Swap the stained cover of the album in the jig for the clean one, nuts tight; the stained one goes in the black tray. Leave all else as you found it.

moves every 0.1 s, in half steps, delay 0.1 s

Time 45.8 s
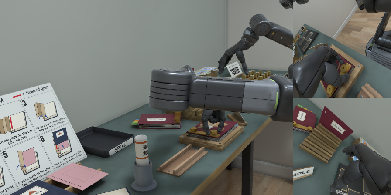C515 R590577615500600500418500558096t515488623i521606624m504606625r487607622l472604602e680562616 L551609527500600500405500469019t516477624i515429625m506457574r490460566l478461559e511552448

L500500498500604502500
L500498498500606502500e513508595
L500498498500606502500e521498595
L500500498500606502500e527486588
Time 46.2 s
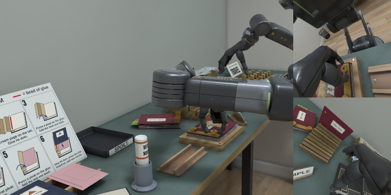C515 R590577615500600500418500558096t515488623i521606624m504606625r487607622l472604602e680562616 L552609527501600501411501545019t516477624i515429625m506457574r490460566l478461559e513553468

L500500496500606502500e530484580
L500500496500606502500e533470572
L500498498500604502500e532464560
L500498498500590502500e529462544
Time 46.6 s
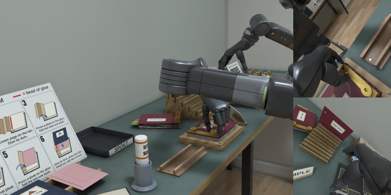C515 R590577615500600500418500558096t515488623i521606624m504606625r487607622l472604602e680562616 L552609527501600500470500595019t516477624i515429625m506457574r490460566l478461559e520548483

L500498498500572502500e524462528
L500498496500550502500
L502500496500530500500t499499500i500502500
L500498498500512500500t499497500i500505500
